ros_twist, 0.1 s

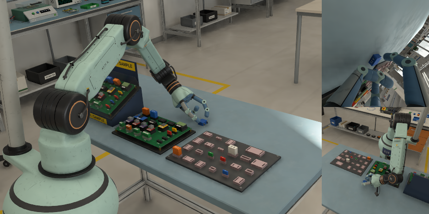R 545 -21 11, -1 -77 -64, -1 -64 77, 43, tips 0 28 102, 26 15 146, -26 15 146. Base. Camera -528 -937 740, 62 66 -43, 69 -72 -9

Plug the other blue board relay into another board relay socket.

twist: {linear: {x: -0.005, y: 0.000, z: -0.005}, angular: {x: 0.00, y: 0.00, z: 0.00}}
gripper: {position: 0.043}
thumb: {thumb_x: 0.000, thumb_y: 0.001, thumb_z: 0.011}
index: {index_x: 0.000, index_y: 0.000, index_z: 0.000}
middle: {middle_x: 0.000, middle_y: 0.000, middle_z: 0.000}
cmd_vel: {linear: {x: 0.000, y: 0.000}, angular: {z: 0.00}}
